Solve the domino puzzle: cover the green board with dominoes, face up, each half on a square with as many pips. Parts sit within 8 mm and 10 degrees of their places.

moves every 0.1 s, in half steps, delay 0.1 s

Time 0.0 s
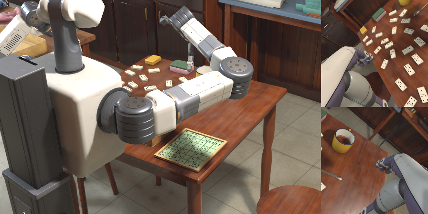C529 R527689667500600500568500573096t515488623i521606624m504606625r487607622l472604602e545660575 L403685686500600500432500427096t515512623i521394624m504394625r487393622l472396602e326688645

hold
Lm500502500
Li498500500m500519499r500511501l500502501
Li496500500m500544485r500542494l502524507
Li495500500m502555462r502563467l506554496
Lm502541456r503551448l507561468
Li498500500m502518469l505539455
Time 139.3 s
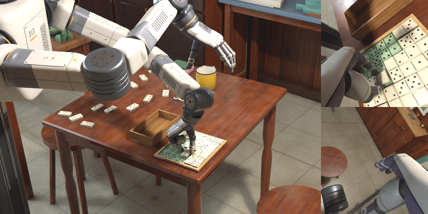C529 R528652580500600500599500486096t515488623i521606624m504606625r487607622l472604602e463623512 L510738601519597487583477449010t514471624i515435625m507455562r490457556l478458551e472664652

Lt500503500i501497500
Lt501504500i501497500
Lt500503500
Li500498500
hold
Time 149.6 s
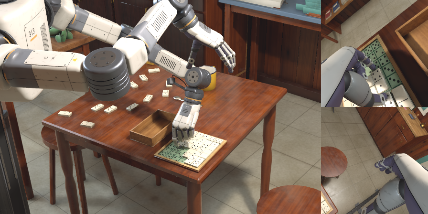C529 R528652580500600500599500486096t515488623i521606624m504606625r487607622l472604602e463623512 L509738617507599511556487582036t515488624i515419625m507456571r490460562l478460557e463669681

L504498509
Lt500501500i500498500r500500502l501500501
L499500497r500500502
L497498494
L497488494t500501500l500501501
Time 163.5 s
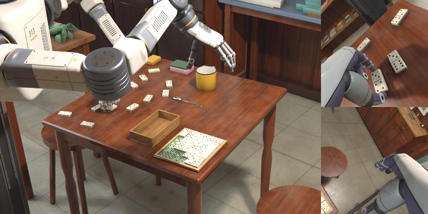C529 R528652580500600500599500486096t515488623i521606624m504606625r487607622l472604602e463623512 L438739685499600499565501576030t515486624i515426625m507456571r490460563l479460557e414634734

L538454450496464502500m500500497l501499498
L561464422496448502500m500500497r500500497l501499498
L576476403495438502500m500500497l500500498
L580488396495436502500m500500497r500499497l500500498
L581492394493436501500
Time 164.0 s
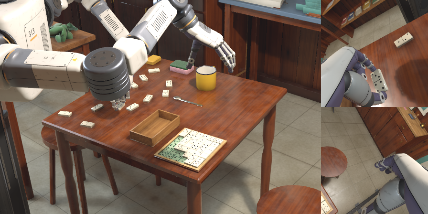C529 R528652580500600500599500486096t515488623i521606624m504606625r487607622l472604602e463623512 L451730668498600495531505595030t515486625i515426625m507456566r490460559l479460554e414633734

L579488393493436501500m500500497r500499498l500499498
L576486398494436499500
L572490405495442497500m500499498r500499498
L566494411495446497500
L565496410495448497500
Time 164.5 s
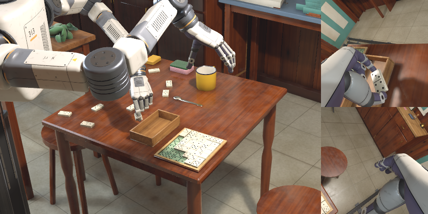C529 R528652580500600500599500486096t515488623i521606624m504606625r487607622l472604602e463623512 L470728643502600491480509597030t515486625i515426625m507455563r490458556l478459551e420646730

L563498409495446497500e514598455
L569498403496444495500e505628434
L575500400496438495500e501644409
L580506400496438495500
L575518404496444495500
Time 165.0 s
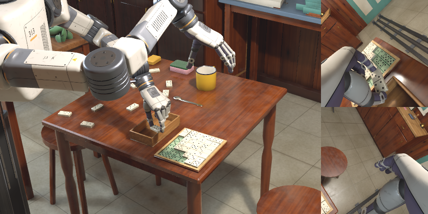C529 R528652580500600500599500486096t515488623i521606624m504606625r487607622l472604602e463623512 L488727619508599489437514576030t515486625i515426625m507455562r490458556l478459551e425671716

L563526416498456495500
L550528432500470496500
L531526458501482498500
L513524482
L502518497
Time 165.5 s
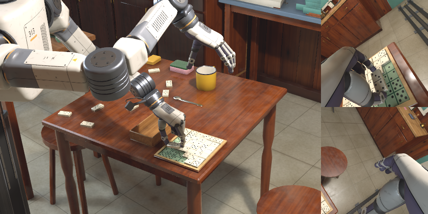C529 R528652580500600500599500486096t515488623i521606624m504606625r487607622l472604602e463623512 L501733603513599490418517555030t515486625i515426625m507455562r490458556l478459551e427693690

L499510502
hold
hold
L500502500
L502510501
L503518502502502501500
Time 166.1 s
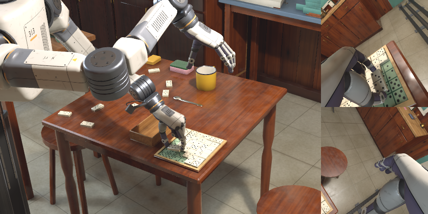C529 R528652580500600500599500486096t515488623i521606624m504606625r487607622l472604602e463623512 L501735603514599490418517555030t515486625i515426625m507455562r490458556l478459551e427694689

L502518501
L503512499
L502506501
L504502505t500490499i501509499
Lt500497500i500503500
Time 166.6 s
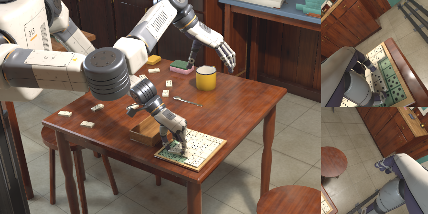C529 R528652580500600500599500486096t515488623i521606624m504606625r487607622l472604602e463623512 L502738603513599491419516556030t515486625i515426625m507455562r490458556l478459551e427694688

L502500504t500501500i500499500
Lt500503500i500497500
Lt500505500i500496500
hold
Lt500504500i500498500
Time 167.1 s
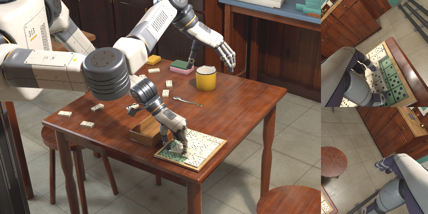C529 R528652580500600500599500486096t515488623i521606624m504606625r487607622l472604602e463623512 L502738603513599491419516556035t515489625i514421626m507455562r490458556l478459551e427694689

hold
L500500500t500503500
L503496499
L504496498
L507496495t500499500i500498500m500501503r500501502l500501501
L505500496t500497500m500501507r500503503l500501504
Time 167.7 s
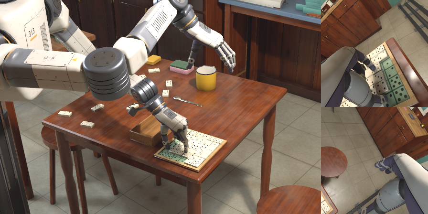C529 R528652580500600500599500486096t515488623i521606624m504606625r487607622l472604602e463623512 L503738603513599491419516556040t515492625i514420626m507455562r490458556l478459551e427694688

Lm500502507r500501506l500501503
Lt500499500i500498500m500501507r500501504l501501505
L496498502m500500505r500500503l501501504
L495492504r500500502l500501504
L496480502r500500502l500500502
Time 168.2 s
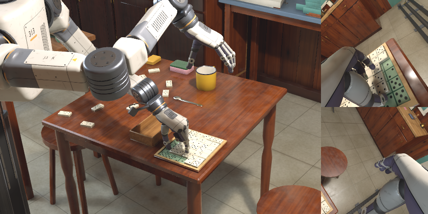C529 R528652580500600500599500486096t515488623i521606624m504606625r487607622l472604602e463623512 L503737603513599491419516556038t515490625i514417626m507457573r490460563l479461558e428694688

L495472509500506500500m500500501r500500502l500500502
L489468524502520501500r500500502
L478470547502536504500
L467470571502552504500r500500502
L457476593502560504500
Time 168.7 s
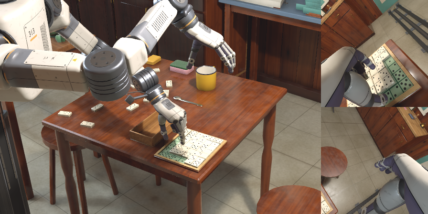C529 R528652580500600500599500486096t515488623i521606624m504606625r487607622l472604602e463623512 L499731609511599490429514569038t515490625i514417626m507457574r490460565l479461560e430687697

L450486609504562505500
L444496620504562505500
L443500621503560502500
L443502621503562502500
L443502621503564502500
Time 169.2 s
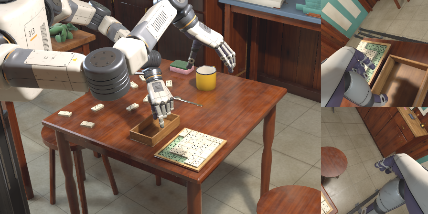C529 R528652580500600500599500486096t515488623i521606624m504606625r487607622l472604602e463623512 L486728637504600491473510596038t515490625i514417626m507457574r490460566l479461560e429659721

L442504623503564502500
L439508624506564501500
L438512621506566501500
L440512622506566501500
L443512617504564500500
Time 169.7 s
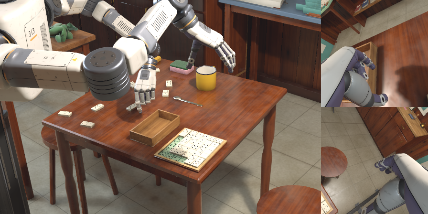C529 R528652580500600500599500486096t515488623i521606624m504606625r487607622l472604602e463623512 L470730667499600495528505596038t515490625i514417626m507457574r490460566l479461560e421646729

L452516597504556500500
L463520573504546500500
L475524548503532499500
L486522529503520499500
L493514512
